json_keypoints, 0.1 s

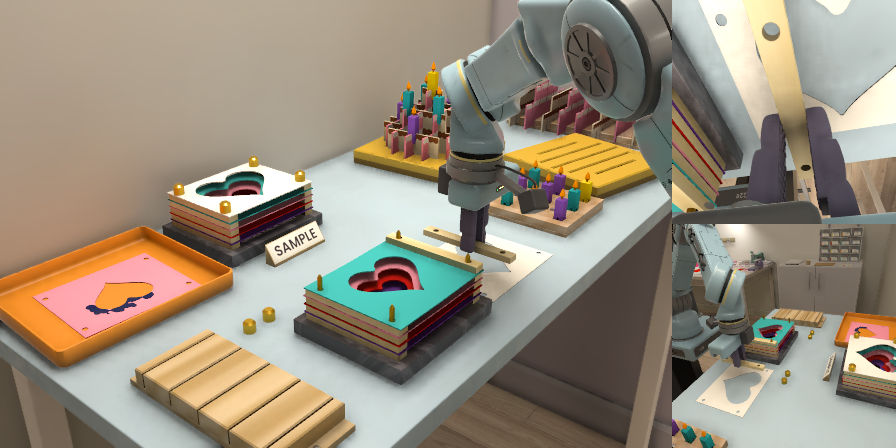R 581 -267 853, 0 0 -100, -1 -100 0, 14. Base. Camera 172 467 1264, 59 -69 -42, -76 -65 -2
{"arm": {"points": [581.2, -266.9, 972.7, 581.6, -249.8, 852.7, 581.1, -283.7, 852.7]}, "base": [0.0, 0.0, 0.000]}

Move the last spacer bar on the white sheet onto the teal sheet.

{"arm": {"points": [581.0, -241.8, 1017.7, 581.1, -227.2, 897.7, 580.7, -256.1, 897.7]}, "base": [0.1, -0.1, 0.000]}
